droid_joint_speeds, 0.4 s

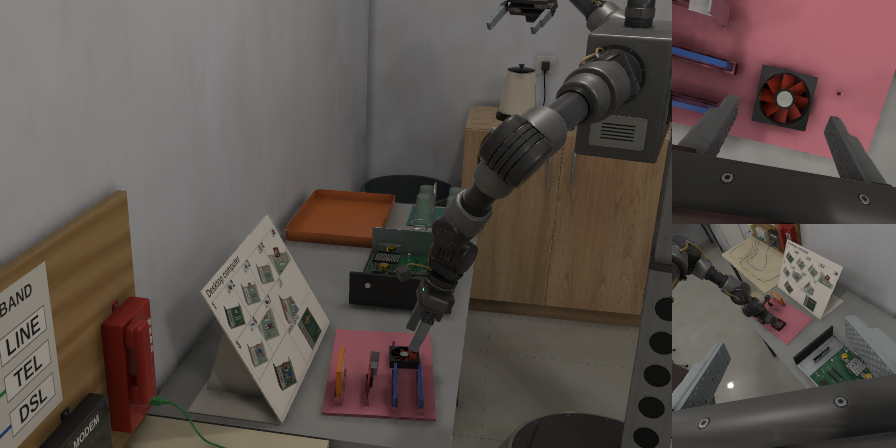R joints 123 30 -67 142 -51 -2 -27, 331 25 668, 26 83 -50, 95 -30 -1, 110. L joints 61 76 -117 105 -19 -33 -53, 365 540 73, 33 14 -93, 40 -92 0, 82. Torso joints 859. Base. Camera -127 1975 893, 40 -85 -35, -90 -43 1

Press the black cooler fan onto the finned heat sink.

[0.00, 0.00, 0.00, 0.01, 0.00, 0.00, 0.00, 0.00, -0.03, -0.18, -0.14, -0.26, 0.18, 0.11, 0.02, 0.25, 0.001, 0.000, 0.000, 0.000]
